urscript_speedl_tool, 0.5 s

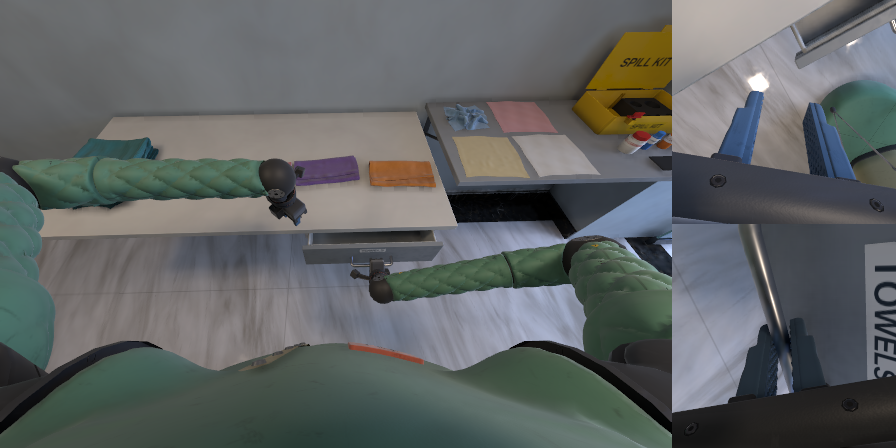R 145 893 397, -1 70 71, -2 -71 70, 12. L -136 608 425, 0 99 17, 76 11 -64, 34. Base. Head 0 56. Camera 1579, 0 83 55, 100 0 0

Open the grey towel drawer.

speedl(in_tool([-0.001, -0.017, -0.017, 0.00, 0.00, 0.00]), a=5) # right
rq_move(255) # right
speedl(in_tool([0.000, 0.000, 0.000, 0.00, 0.00, 0.00]), a=5) # left
rq_move(176) # left
set_base([0.000, 0.000, 0.000])
set_head([0.00, 0.00])
